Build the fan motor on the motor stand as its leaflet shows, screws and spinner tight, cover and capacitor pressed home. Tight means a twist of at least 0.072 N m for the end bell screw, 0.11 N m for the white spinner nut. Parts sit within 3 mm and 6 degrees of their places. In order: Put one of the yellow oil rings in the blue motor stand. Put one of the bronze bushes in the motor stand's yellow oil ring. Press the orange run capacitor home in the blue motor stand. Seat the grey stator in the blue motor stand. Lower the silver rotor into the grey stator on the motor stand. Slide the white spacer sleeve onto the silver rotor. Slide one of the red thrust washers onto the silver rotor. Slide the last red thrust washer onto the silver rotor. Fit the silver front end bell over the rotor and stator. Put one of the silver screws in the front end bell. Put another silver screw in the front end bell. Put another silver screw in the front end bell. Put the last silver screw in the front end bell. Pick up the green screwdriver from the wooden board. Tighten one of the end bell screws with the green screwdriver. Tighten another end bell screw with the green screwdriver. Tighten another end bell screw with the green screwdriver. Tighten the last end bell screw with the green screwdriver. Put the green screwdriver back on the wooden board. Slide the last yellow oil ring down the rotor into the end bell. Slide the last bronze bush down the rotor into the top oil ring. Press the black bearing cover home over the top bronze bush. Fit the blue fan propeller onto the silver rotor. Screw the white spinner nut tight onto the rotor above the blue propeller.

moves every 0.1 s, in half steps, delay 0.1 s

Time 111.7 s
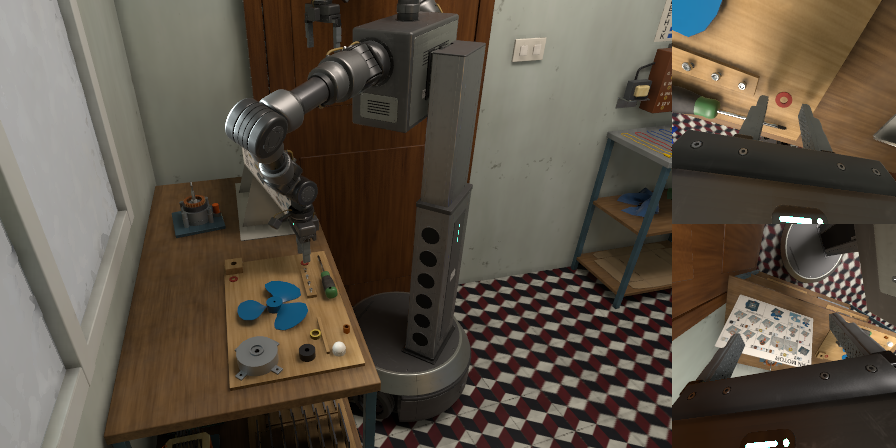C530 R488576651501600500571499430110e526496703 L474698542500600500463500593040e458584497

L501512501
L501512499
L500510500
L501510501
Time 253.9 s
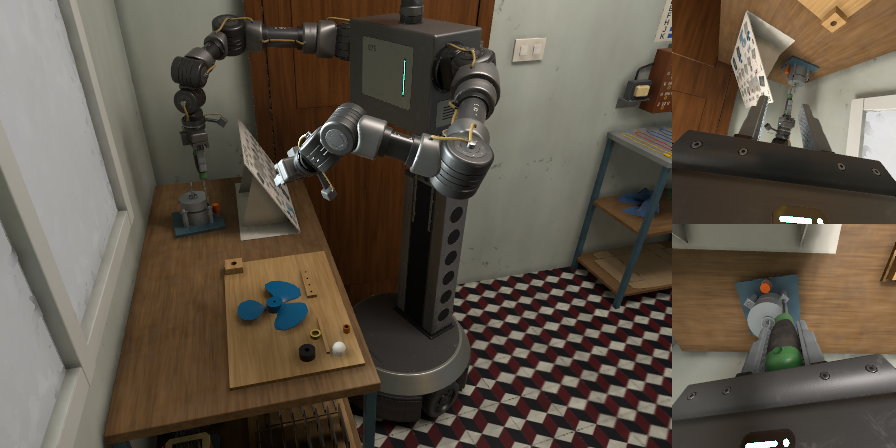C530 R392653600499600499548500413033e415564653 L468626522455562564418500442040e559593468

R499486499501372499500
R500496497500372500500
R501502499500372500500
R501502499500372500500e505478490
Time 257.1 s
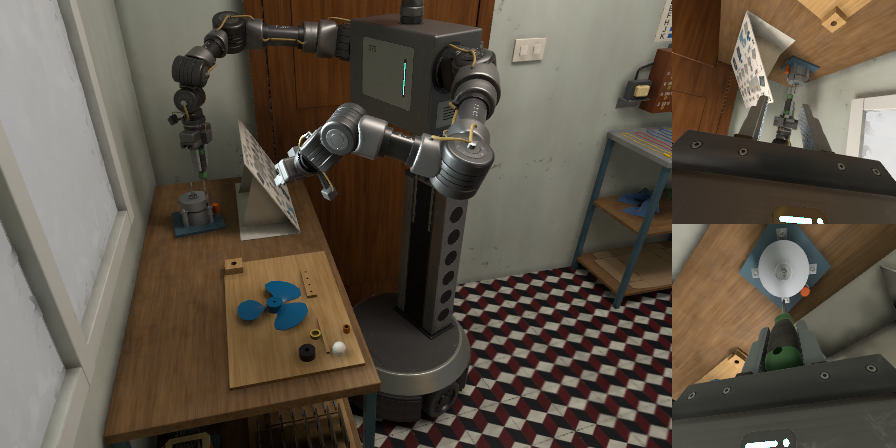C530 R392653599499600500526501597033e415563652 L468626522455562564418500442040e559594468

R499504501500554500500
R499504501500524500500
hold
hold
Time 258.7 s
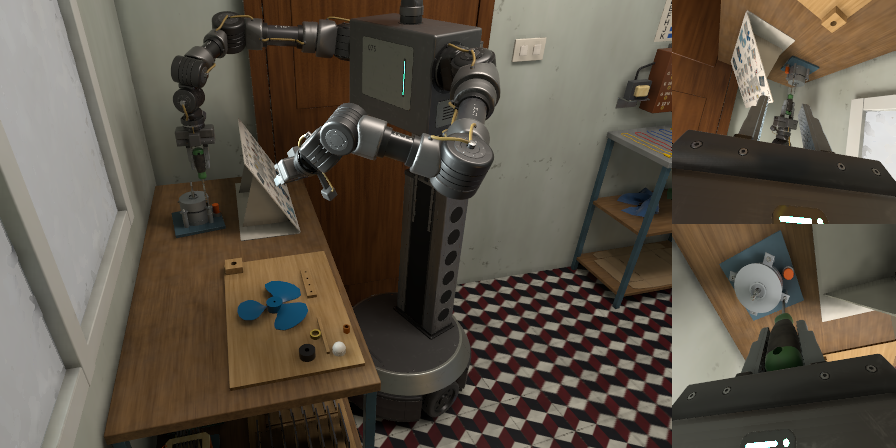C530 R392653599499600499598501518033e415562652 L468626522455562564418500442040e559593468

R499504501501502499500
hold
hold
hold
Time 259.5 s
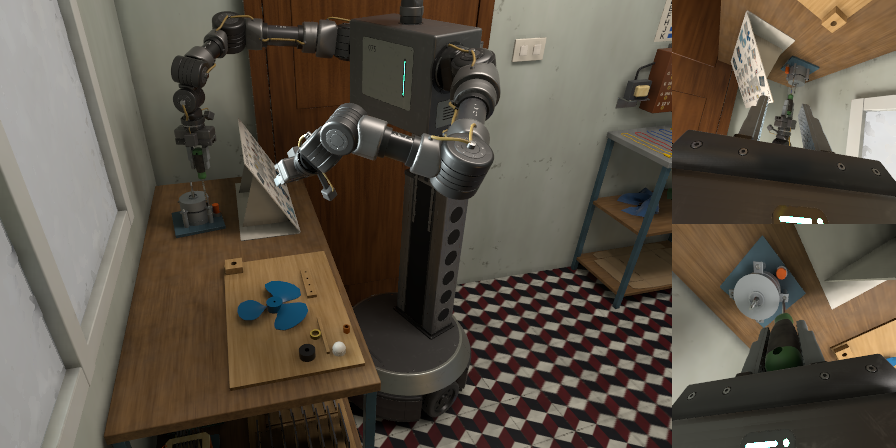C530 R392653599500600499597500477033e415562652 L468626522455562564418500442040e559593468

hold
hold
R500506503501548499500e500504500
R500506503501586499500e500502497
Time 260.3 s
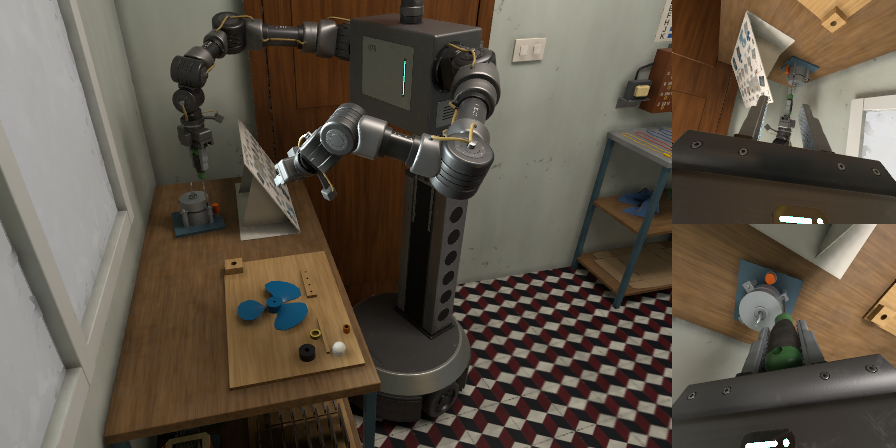C530 R392653599500600500579500438033e415562651 L468626522455562564418500442040e559593468

R501506501500548500500e500502500
R500504503500586500500
R500504503499572499500
R499502501499530499500e500500500
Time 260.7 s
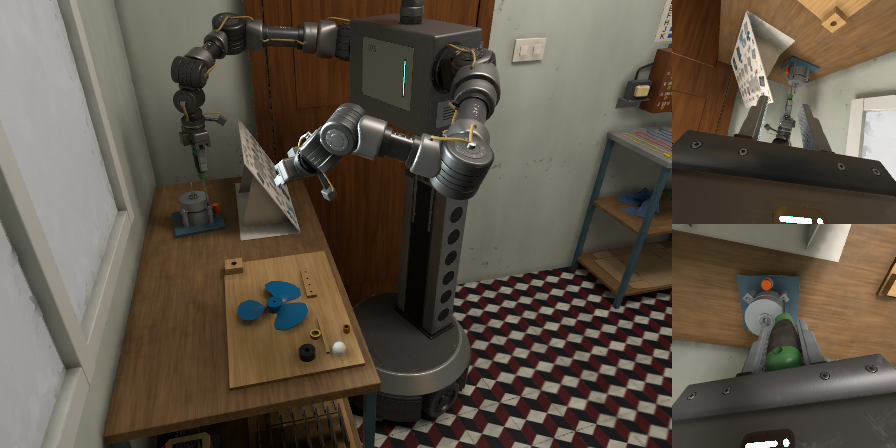C530 R392653599500600500549500413033e415564652 L468626522455562564418500442040e559594468

R500500500500506500500
hold
hold
R500492497500450500500
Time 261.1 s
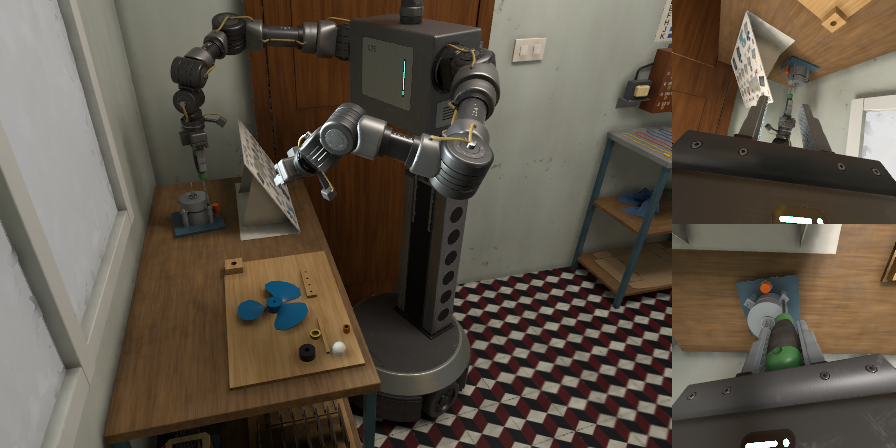C530 R392653599500600500547500412033e415563652 L468626522455562564418500442040e559594468

R499484499500400500500
R499486499500374500500e505470493
R501496499500374500500e505474490
R503504497500372500500
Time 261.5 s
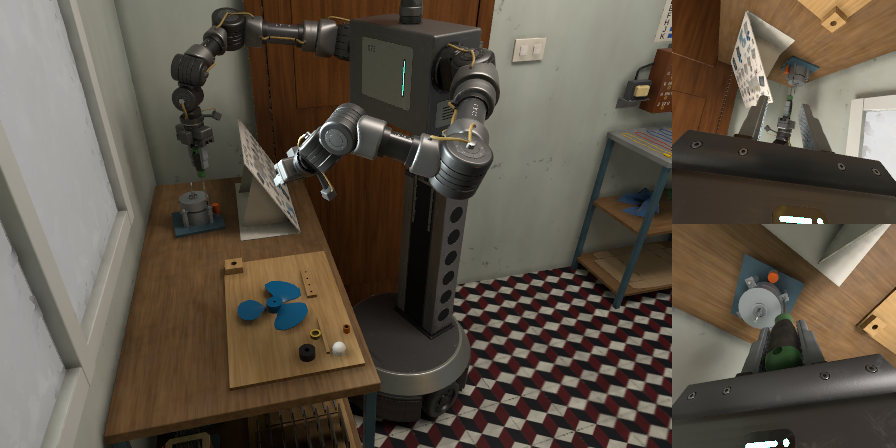C530 R392652599500600500595500469033e416558650 L468626522455562564418500442040e559593468

R501504499500372500500
R500502500500372500500e502494496
R500498500500372500500e500500500
R500498500500374500500
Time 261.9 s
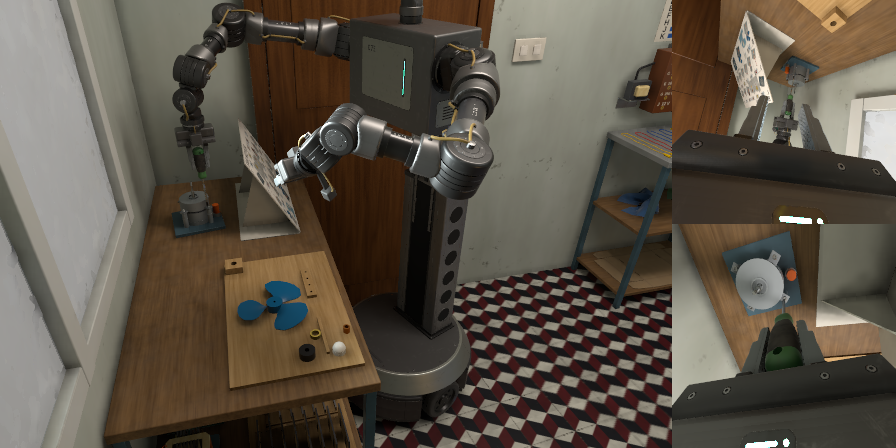C530 R392652599500600500584500555033e416557649 L468626522455562564418500442040e559593468

R501498499500372500500e500500500
R503498497499372501500
R503500500500372500500e500500503
R501500501500372500500e500500503
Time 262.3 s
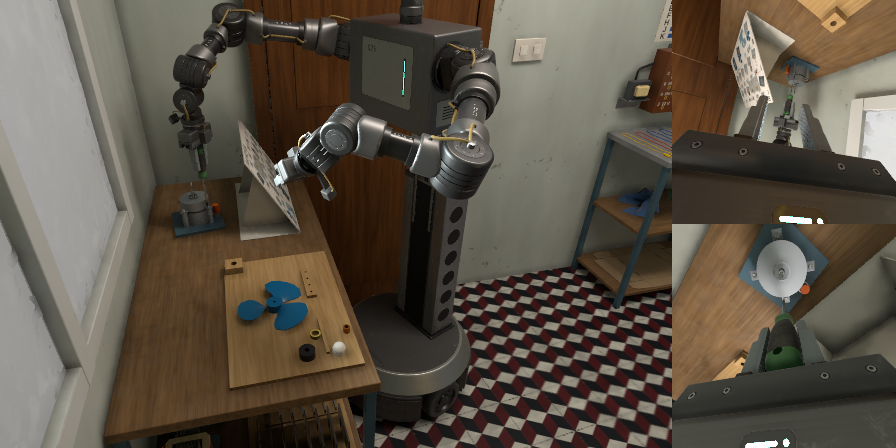C530 R392652598500600500510500600033e416556649 L468626522455562564418500442040e559593468

R503502503500372500500e498506504
R501504501500372500500
R501508501500384500500e499508501
R500508500500452500500e495522507
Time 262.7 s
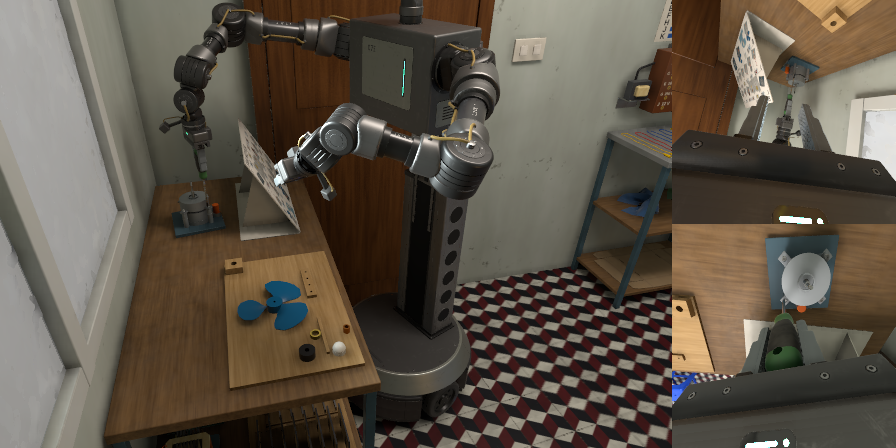C530 R392653599500600500431500572033e416556649 L468626522455562564418500442040e559594468

R500510500500528500500
R499506501500572500500
R500504503500582500500e499510501
R499504501500582500500
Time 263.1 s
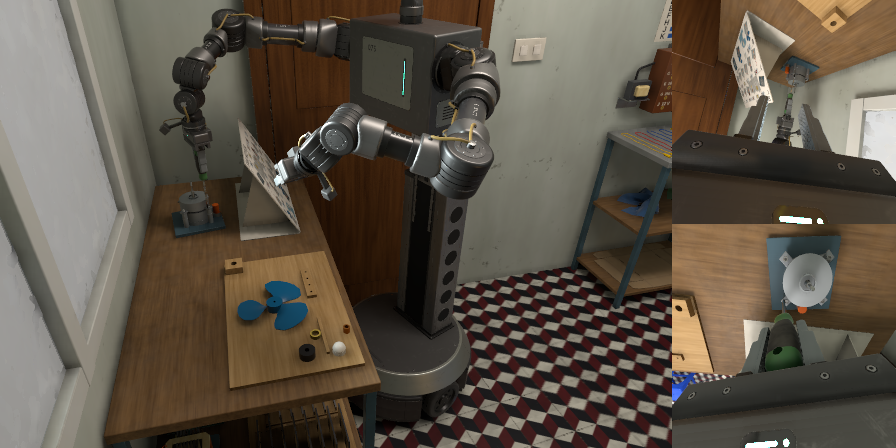C530 R392654599500600500458500591033e415561651 L468626522455562564418500442040e559593468

R500504500500578500500
R500504500501552499500
hold
hold
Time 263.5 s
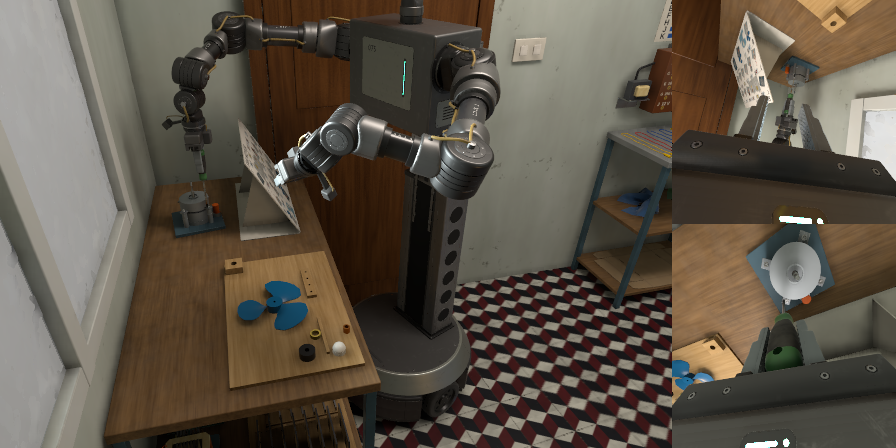C530 R392654598500600500493500600033e415562651 L468626522455562564418500442040e559594468

hold
R500504500500546500500
R499506501501586499500e499510501
R499506501501572499500
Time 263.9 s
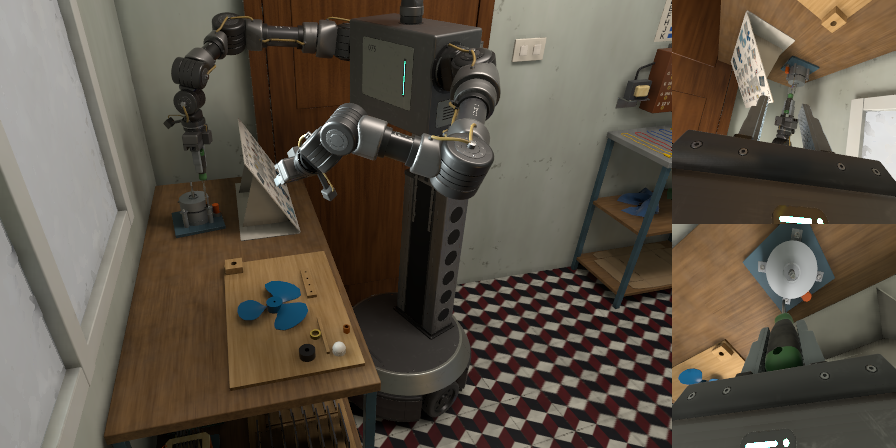C530 R392654598500600500521501598033e415563651 L468626522455562564418500442040e559593468

hold
hold
hold
R500506500500536500500e500500500
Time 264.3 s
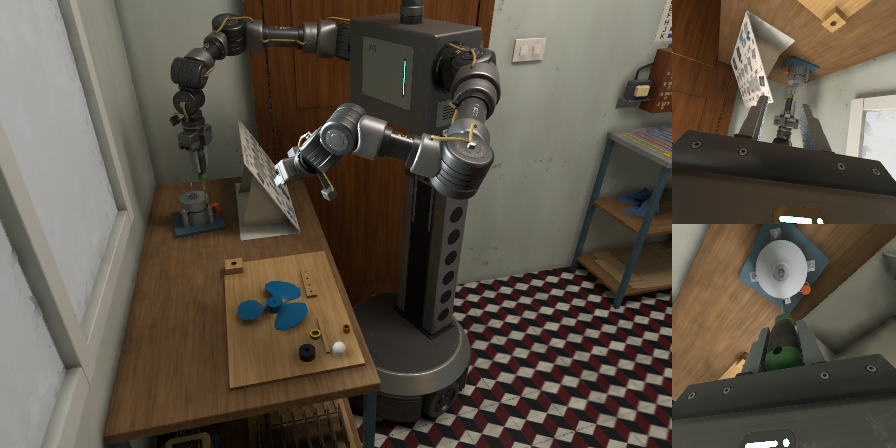C530 R392654598500600500536500593033e415564651 L468626522455562564418500442040e559593468

R500506500500566500500e502496493
R500506500501556499500
R500506500501524499500
hold
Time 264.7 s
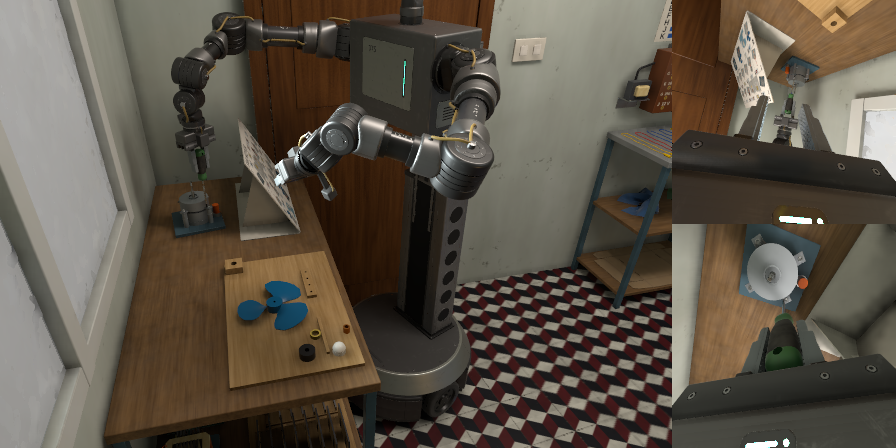C530 R392654598499600500563500578033e415563650 L468626522455562564418500442040e559594468

hold
hold
R500506503499546499500
R500506503499586499500e500500500
R500506503500572497500
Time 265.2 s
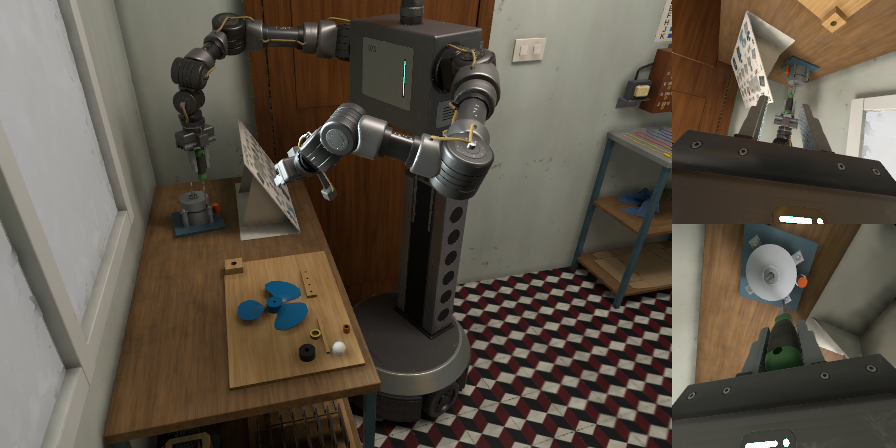C530 R392654599500600499582501557033e415563651 L468626522455562564418500442040e559594468

R501506501501530499500
hold
hold
hold
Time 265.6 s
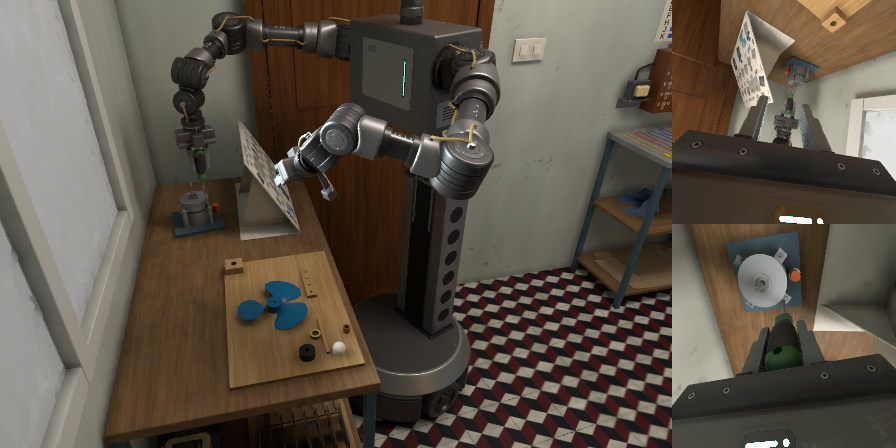C530 R392654598499600500589501546033e415563651 L468626522455562564418500442040e559594468

R501506501500546497500
R500506503500586497500e500504494
R501506501500572497500
R501506501501532499500
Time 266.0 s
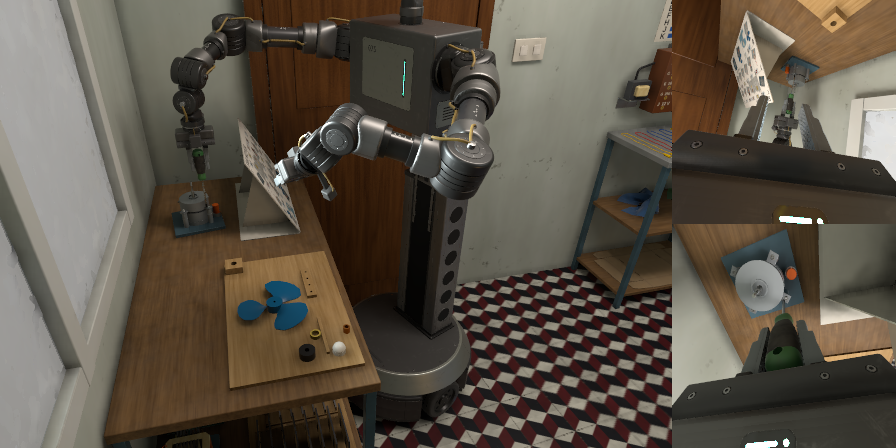C530 R391654599499600499599501511033e415563651 L468626522455562564418500442040e559594468

R503506500
hold
hold
R501506501500546497500
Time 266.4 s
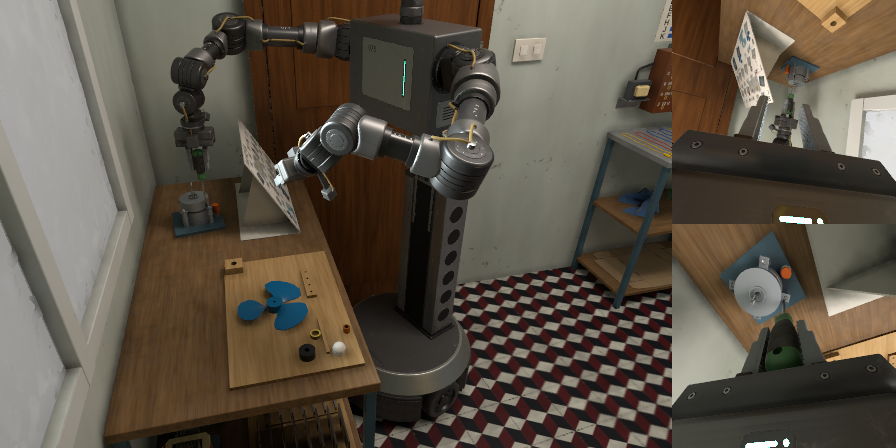C530 R391654598499600500600501505033e415563651 L468626522455562564418500442040e559594468

R500506503500584497500e500502497
R500506503500570497500
R501506501500530497500
hold
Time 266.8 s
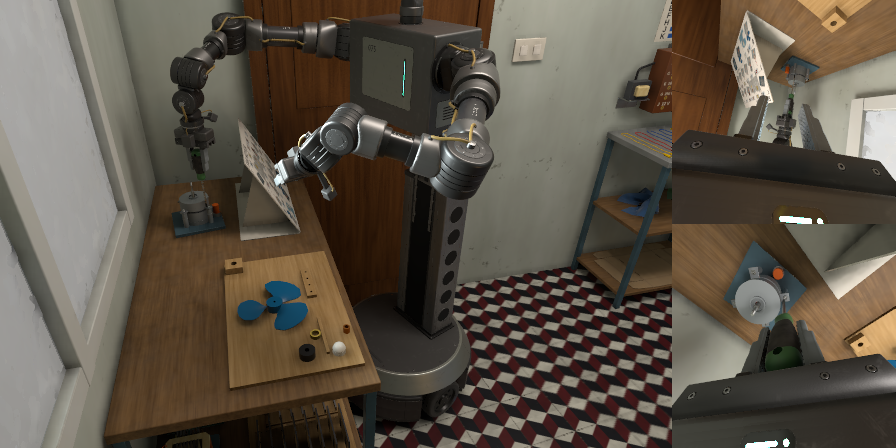C530 R391654599499600500594501465033e415563651 L468626522455562564418500442040e559594468

hold
R501506501500536497500
R501506501500568497500e500502497
R501506501500558497500
